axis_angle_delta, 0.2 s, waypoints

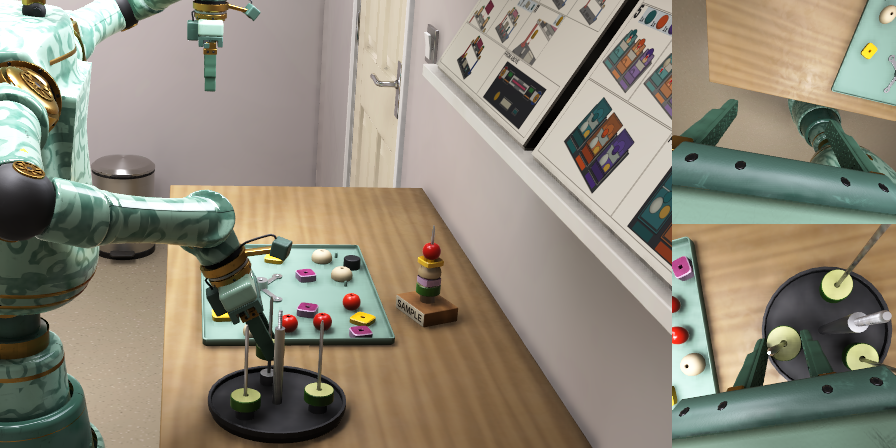R 425 -383 74, 46 1 -89, 3 -100 1, 41. L 348 342 302, 0 0 -100, 0 -100 0, 110. Base. Camera 312 -1795 771, 13 93 -34, 99 -12 5

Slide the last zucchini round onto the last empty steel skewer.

right position: 0.0 -0.1 -3.1; rotation: 0.74 0.29 0.61 0.7; gripper: 3.1
left position: 0.0 0.0 0.0
base: 0.0 0.0 -0.1
